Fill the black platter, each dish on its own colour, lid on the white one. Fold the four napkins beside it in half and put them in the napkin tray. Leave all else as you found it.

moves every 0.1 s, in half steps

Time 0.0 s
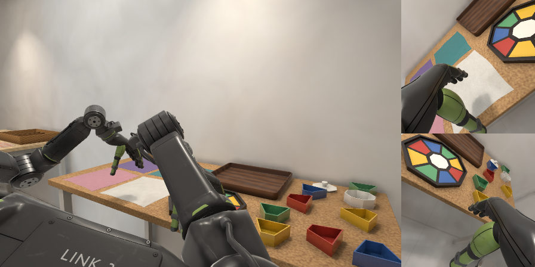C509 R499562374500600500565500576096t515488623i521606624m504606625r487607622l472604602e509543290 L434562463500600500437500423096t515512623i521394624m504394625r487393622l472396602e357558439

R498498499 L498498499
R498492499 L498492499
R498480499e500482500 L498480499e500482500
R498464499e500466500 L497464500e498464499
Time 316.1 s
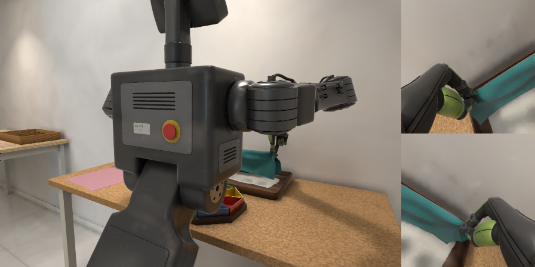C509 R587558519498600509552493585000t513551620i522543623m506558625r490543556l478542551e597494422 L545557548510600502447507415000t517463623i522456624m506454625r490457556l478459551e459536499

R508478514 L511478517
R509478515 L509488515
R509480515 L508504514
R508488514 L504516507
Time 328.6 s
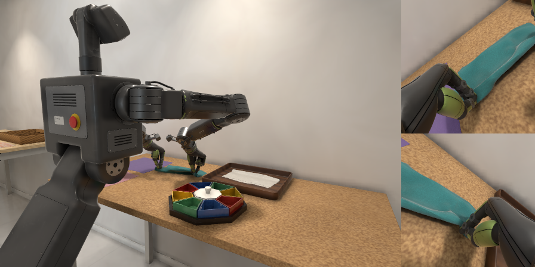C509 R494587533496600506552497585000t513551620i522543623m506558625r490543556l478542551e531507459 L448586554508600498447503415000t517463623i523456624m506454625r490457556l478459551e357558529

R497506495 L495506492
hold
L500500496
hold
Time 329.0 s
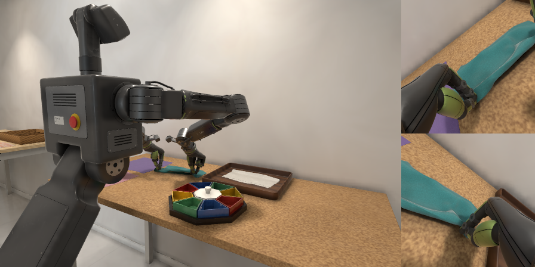C509 R494588533496600506552497585000t513551620i522543623m506558625r490543556l478542551e531507459 L447587553508600499447503415000t517463623i523456624m506454625r490457556l478459551e356558528

hold
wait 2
R498486497 L500488500
R499474494 L500476500
R500462493502500499500 L502464499502498499500
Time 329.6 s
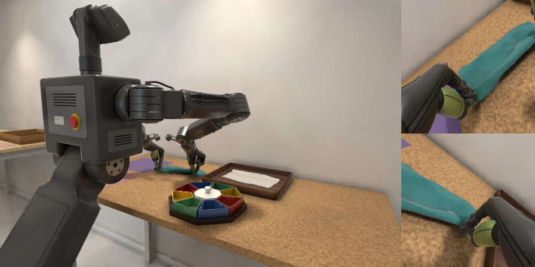C509 R494585532496600506553497585000t513551620i522543623m506558625r490543556l478542551e531505459 L447585553508600498447503415000t517463623i523456624m506454625r490457556l478459551e356557529

R499456491 L503456501
R499450491 L503450501502500499500
R498448489501500497500 L502450499
R497446488 L502448499503500501500e515480521
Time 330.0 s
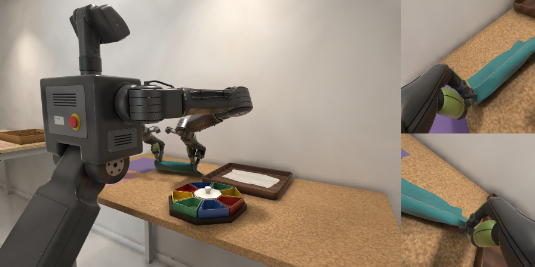C509 R494575531497600507552495585000t514551620i522543623m506558625r490543556l478542551e533500457 L448575553509600500448504415000t517463623i523456624m506454625r490457556l478459551e359555532

R496446486 L501448497
R494448483 L499448494
R490448480 L496448490
R487448480 L493448488
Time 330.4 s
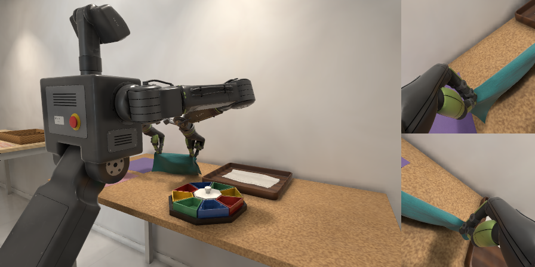C509 R492564528498600507552495585000t514551620i522543623m506558625r490543556l478542551e534493454 L448564553508600501448505415000t517463623i523456624m506454625r490457556l478459551e362551536

R487450480 L492452486
R490456480 L493454488
R491462482 L494460490
R492470486 L495470492
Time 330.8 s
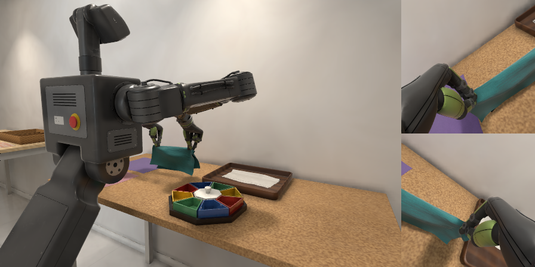C509 R490555524498600507552495585000t514551620i522543623m506558625r490543556l478542551e535488451 L447555550508600500448505415000t517463623i523456624m506454625r490457556l478459551e365549538

R494476490 L496478493
R496486493 L498488497
L499494498
hold
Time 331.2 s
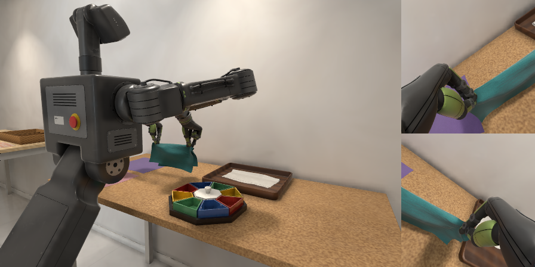C509 R489552523498600507552495585000t514551620i522543623m506558625r490543556l478542551e535486450 L446552550508600500448505415000t517463623i523456624m506454625r490457556l478459551e366547539

hold
hold
hold
hold
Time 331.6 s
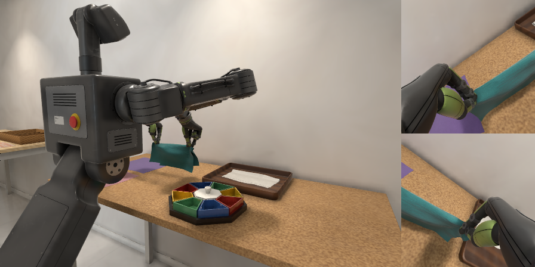C509 R489552523498600507552495585000t514551620i522543623m506558625r490543556l478542551e535486450 L446552550508600500448505415000t517463623i523456624m506454625r490457556l478459551e366547539

hold
hold
R500504500 L499504498502500499500
R500512500 L499512498
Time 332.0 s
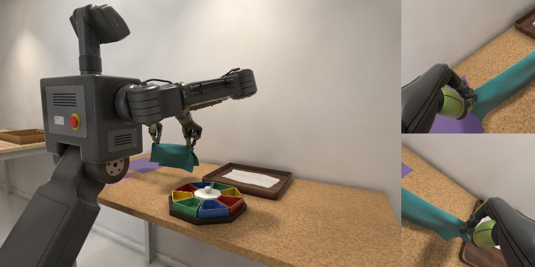C509 R490552523498600507552495585000t514551620i522543623m506558625r490543556l478542551e534486451 L446552550509600501448505415000t517463623i523456624m506454625r490457556l478459551e366548539

R500518500502500499500 L500518500
R501522502 L501520502
R503524505 L501524502
R506524510 L503526501
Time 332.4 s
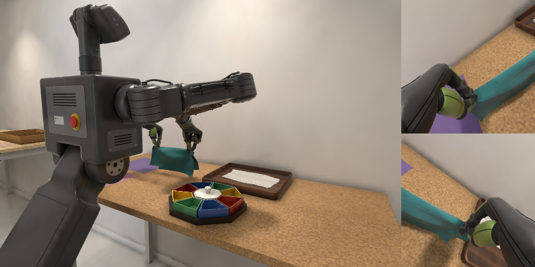C509 R490557524498600508552494585000t514551620i522543623m506558625r490543556l478542551e535490452 L447557550509600501448505415000t517463623i523456624m506454625r490457556l478459551e364550537

R509520515 L504526502
R512516519 L505526504
R513514520e499502506 L506524510
R513514520 L509518515
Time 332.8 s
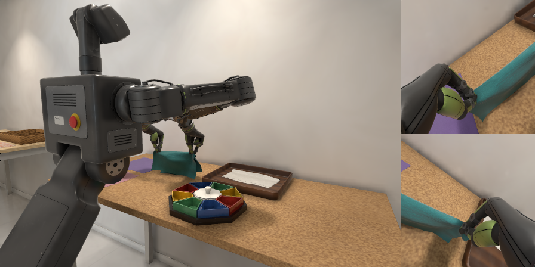C509 R493562528498600508552495585000t514551620i522543623m506558625r490543556l478542551e534492453 L448563552509600501448505415000t517463623i523456624m506454625r490457556l478459551e363552535

R512512523 L511516517
R513514520 L512514519
R513516520 L512514519
R512516519 L512514519
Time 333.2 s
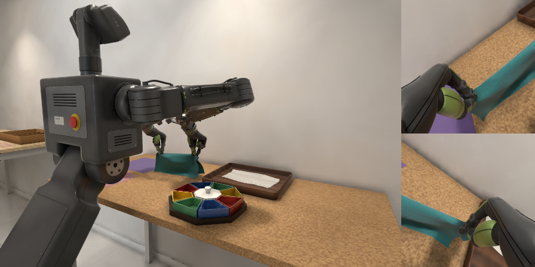C509 R495565532498600508552495585000t514551620i522543623m506558625r490543556l478542551e533494455 L450567556509600501448505415000t517463623i523456624m506454625r490457556l478459551e363552535

R512516519 L512516519
R512516519 L512516519
R512516519 L511516517
R512518519 L511516517e504496502
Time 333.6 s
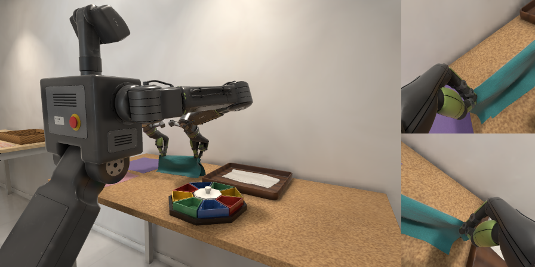C509 R498569537498600508552495585000t514551620i522543623m506558625r490543556l478542551e532496457 L453571561509600501448505415000t517463623i523456624m506454625r490457556l478459551e365553535

R512518519 L511516517
R512518519501500502500 L512516519
R511520517 L513516518
R508522514 L512516516
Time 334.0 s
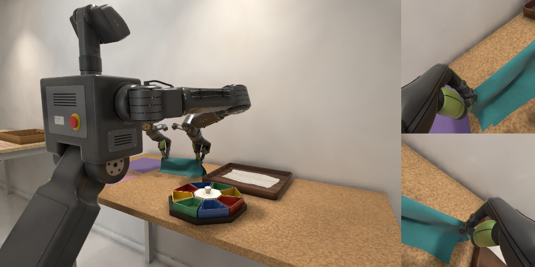C509 R501573541497600508552495585000t513551620i522543623m506558625r490543556l478542551e531499459 L455575564508600501448505415000t517463623i523456624m506454625r490457556l478459551e366553535

R507524512 L509518515
R507524512502500499500 L508520514
R507524512 L508522514
R507524512 L508522514
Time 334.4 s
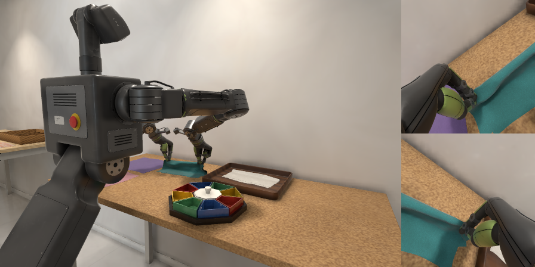C509 R503580544498600508552494585000t513551620i522543623m506558625r490543556l478542551e530503461 L458580568509600501448505415000t517463623i523456624m506454625r490457556l478459551e368554534

R507524512 L508522514
R506524510 L507520512
R506522510 L506518510
R505518508 L506516510
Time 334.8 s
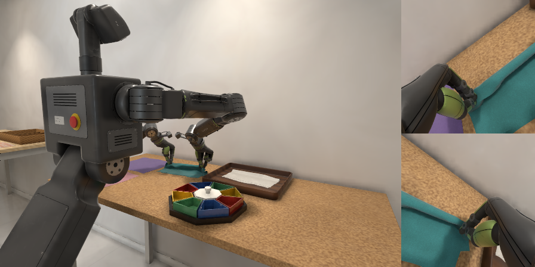C509 R504585547498600508552494585000t513551620i522543623m506558625r490543556l478542551e529506463 L460585571509600501448505415000t517463623i523456624m506454625r490457556l478459551e369554534

R503514505 L505512508
R502508503 L503508505
R501504502
hold
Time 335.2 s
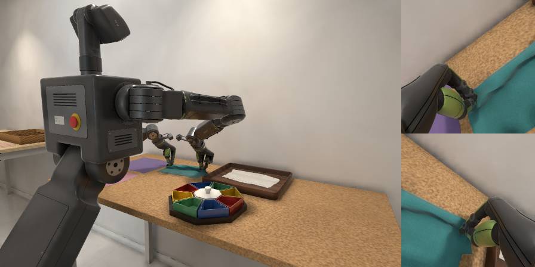C509 R505588549498600508552494585000t513551620i522543623m506558625r490543556l478542551e528508464 L461587573509600501448505415000t517463623i523456624m506454625r490457556l478459551e370555533

hold
hold
Rt505520489i496490495m499486493r500500501 Lt502472487i496511494m498513491r500500501l500500501
Rt503504498i500502500m500495497r501498503l500500502 Lt500486494i500499499m500500496r500501504l501501503
Rt502484503i502514503m501504500r500498505l501498504 Lt499503500i501485502m500485500r500502508l501502507
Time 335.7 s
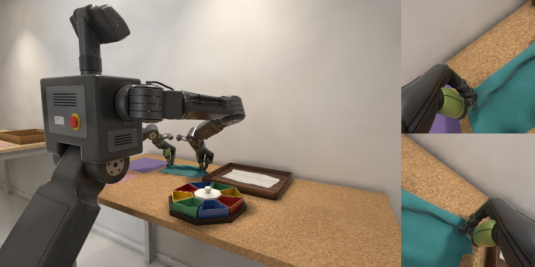C509 R505588549498600508552494585000t514551620i523544623m505558625r490542557l478542552e528508464 L461587573509600501448505415000t517462623i523454624m506453625r490458557l478459552e370555533

Rt501477504i501520503m501507501r500498508l501498505 Lt498510502i502482501m500483500r500501506l500501504
Rt502475505i501517502m501508501l500499503 L499498498t497514503i500486501m500483502r500500502
Rt502485502i500512500r500500504 Lt499508502i500492500m500492501r500500502l500500502
Rt500496501i500506499m500501500r500500502l500500502 Li499497500m500498500
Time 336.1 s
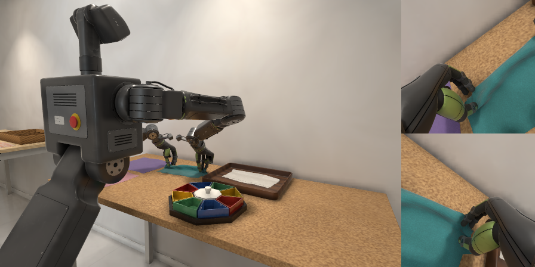C509 R505588548498600508552494585022t515527625i524562626m506566626r490540565l478540556e528508464 L461587573509600501448505415022t515472624i524436625m506434625r490459563l478460557e370555533

Rt500501500 Lm500501500r500500502
Lr500500502l500500501
Rl500500501 Lr500501501
Lr500501501l501500501
hold
Rl501499501
hold
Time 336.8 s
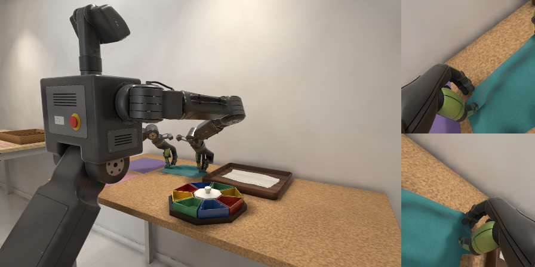C509 R505588548498600508552494585022t515528625i524565625m506566626r490540566l479539559e528508464 L461587573509600501448505415022t515472625i524435625m506435625r490460566l479460559e370555533

hold
R501488497t500489500i500511500m500511500 L499490498t500511500i500489500m500489500
R500480496498500501500 L498480497500502500500
R497470495 L497470495499502503500
R495466492497500499500 L493466493i500497500
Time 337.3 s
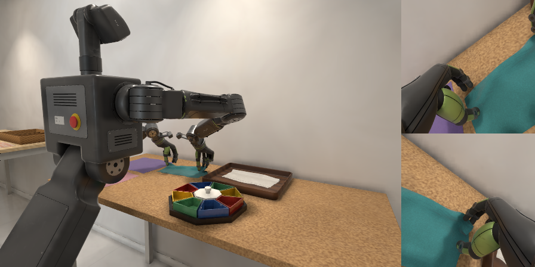C509 R505585548497600508552495585042t515518625i524575625m506576626r490540566l479539559e529506463 L460584573508600501447505415043t515482625i524425625m506424625r490460566l479460559e370554534

R492468486496500500500 L487468487498500504500
R487472480494500501500 L478474480497500507500
R483480473494500501500 L474484476498500508500
R480490468494500501500 L470492474498500508500
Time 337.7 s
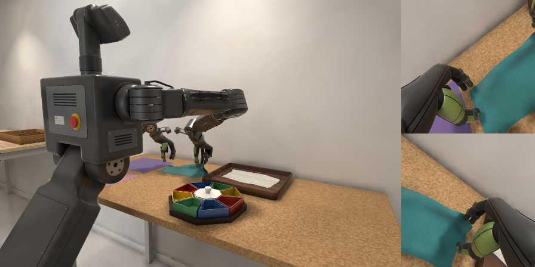C509 R502579544497600504552498585044t515517625i524576625m506577626r490540566l479539559e530502462 L456579569504600499447501415044t515483625i524424625m506424625r490460566l479460559e368552535

R476496465492500503500 L469498472496500509500
R476498465492500503500 L469500472496500509500
R477502467494500501500 L470504471498500508500
R477508467494500501500e500496500 L472508470497500507500e480498498
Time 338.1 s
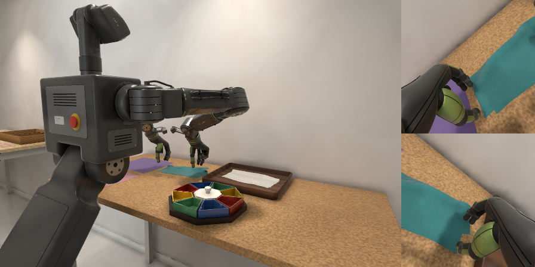C509 R497579537495600499552503585044t515517625i524576625m506577626r490540566l479539559e531501460 L449579563498600497447497415044t515483625i524424625m506424625r490460566l479460559e365553535

R480514468 L473512472
R480518472496500500500 L474516474498500504500
R485520476 L479520478
R487520480 L484518482499500503500
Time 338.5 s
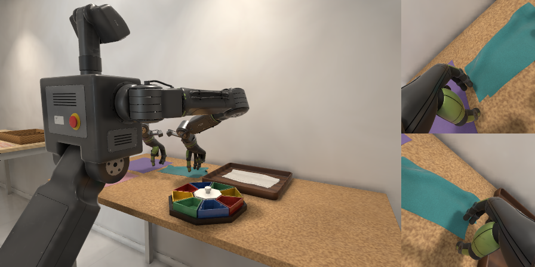C509 R493583531495600496552506585044t515517625i524576625m506577626r490540566l479539559e530502461 L444583558495600496447494415044t515483625i524424625m506424625r490460566l479460559e360553533

R489516483498500501500 L488514484499500503500
R493510488 L492508486
R496504493 L495504492
hold
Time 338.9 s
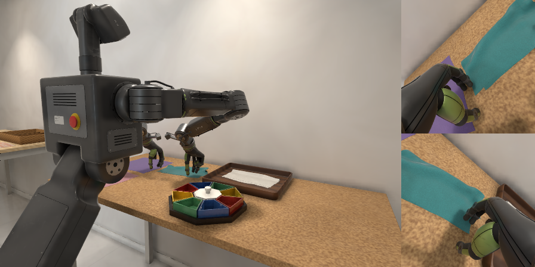C509 R492586529494600495552507585044t515517625i524576625m506577626r490540566l479539559e530504460 L442585556494600496447493415044t515483625i524424625m506424625r490460566l479460559e358554532

hold
hold
R499504498499500498500 L500504500
R499512498 L499510498501500502500
R499516498 L499514498
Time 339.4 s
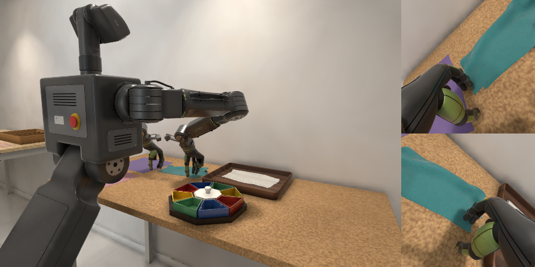C509 R492588529495600494552507585044t515517625i524576625m506577626r490540566l479539559e530504461 L442587556493600496447493415044t515483625i524424625m506424625r490460566l479460559e358555532

R499514498 L502514499
hold
R499502498
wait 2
L499498498
L499500498
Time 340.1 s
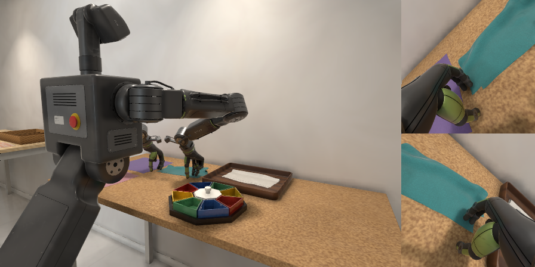C509 R492590529495600494552507585044t515517625i524576625m506577626r490540566l479539559e530506461 L442589556493600496447493415044t515483625i524424625m506424625r490460566l479460559e358555531

R501500497
R501502497 L499502498
R499502498
R499502498 L498502497
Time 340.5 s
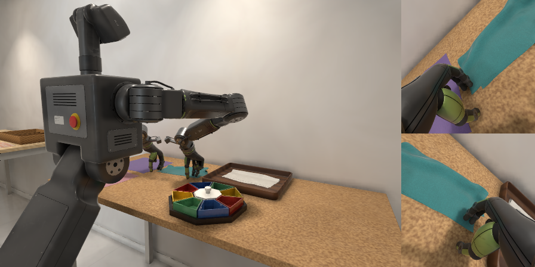C509 R492590529495600494552507585044t515517625i524576625m506577626r490540566l479539559e530506461 L442589556493600496447493415044t515483625i524424625m506424625r490460566l479460559e358556531

hold
R499500498 L499502498
R499500498
R499502498 L499502498
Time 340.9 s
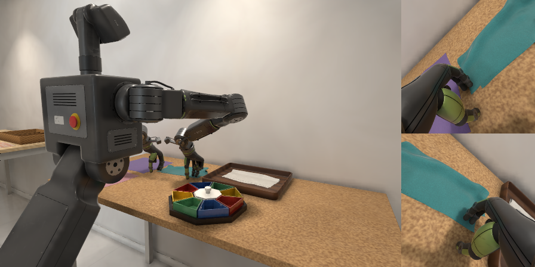C509 R492591529495600494552507585044t515517625i524576625m506577626r490540566l479539559e530507462 L442590556493600496447493415044t515483625i524424625m506424625r490460566l479460559e357556531

R501502497 L498502497
R496502490 L495502492
R492502484 L492502486
R490502480 L488502481
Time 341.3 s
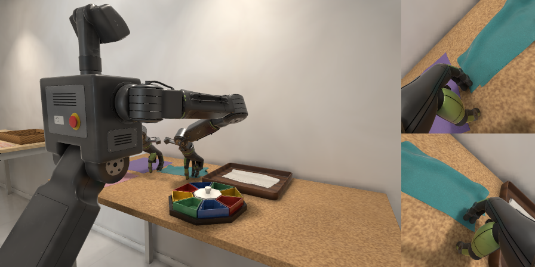C509 R491591528495600495552507585045t515517625i524576625m506579626r490540566l479539559e530507461 L442590555494600496447494415046t515483625i524421625m506424625r490460566l479460559e356556530

R489502479m500497500 L487502480
R488502477 L487502480i500504500
R486502478 L489500479
R487502480m500496499 L489502479i500505500
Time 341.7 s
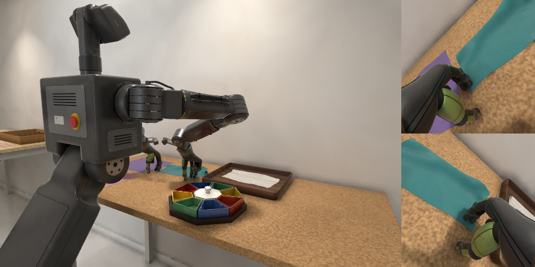C509 R489591524495600495552507585045t515517625i524576625m506578626r490540566l479539559e530507461 L439590551494600496448494415046t515483625i524421626m506424625r490460566l479460559e354557529

R489502479 L487502480
R490502480 L487500480i500504500
R490502480m500499500 L487500480i499505500
R489502479m500501501 L488502481
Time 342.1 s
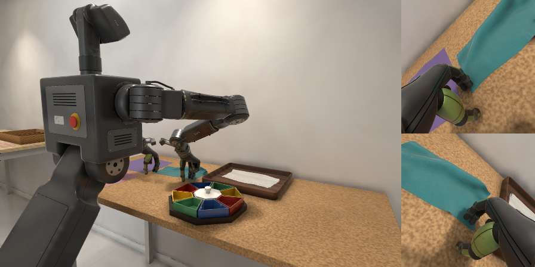C509 R487591521495600495552507585045t515517625i524579626m506575625r490540566l479539559e531508460 L437590548494600496447494415045t515483625i524423626m506424625r490460566l479460559e352557528

R489502479 L488500481i499504499
R489502479i499496500 L488500481i500504499
R489502479 L488500481
R489502479i500499500m500499500 L490500480i500501500
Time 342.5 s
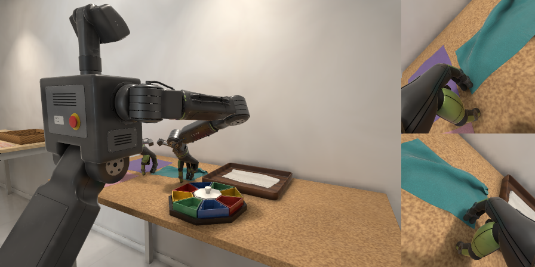C509 R485591518495600495552507585045t515517625i523575626m506578626r490540566l479539559e531508459 L435590544493600496447493415043t515483625i524426625m506424625r490460566l479460559e350557527

R487502480 L490500480
R487502480i500501500 L488500481i500501500
R490502480i500501500m500497499 L489500483i500501500
R493502485 Li500501500
